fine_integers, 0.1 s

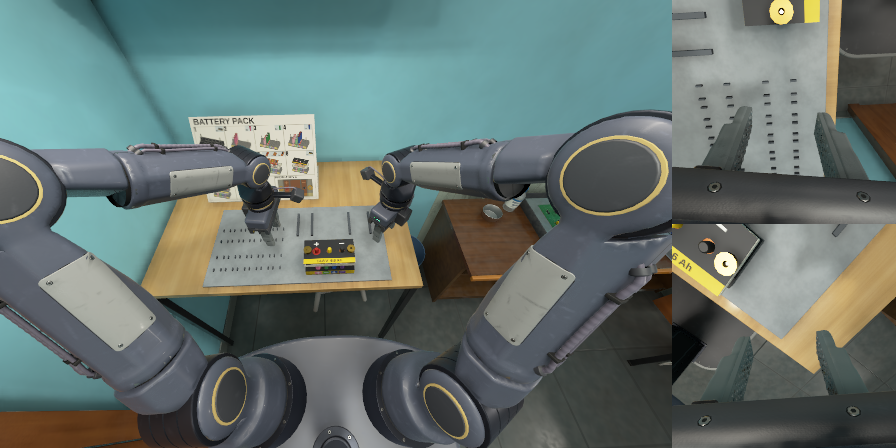R 420 -140 188, 2 2 -100, 71 -70 -1, 51. L 423 153 187, -1 -3 -100, -99 13 0, 50. Base. Camera 45 -2 742, 59 -2 -81, -3 -100 0
42034,-13983,18771,-28860,-12010,-362,5052,42253,15279,18749,20557,-23449,260,4984,0,0,0

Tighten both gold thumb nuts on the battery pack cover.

42090,-15121,19455,-29151,-11701,34,5052,42283,16468,19470,21477,-22898,28,4984,-14,-11,-2
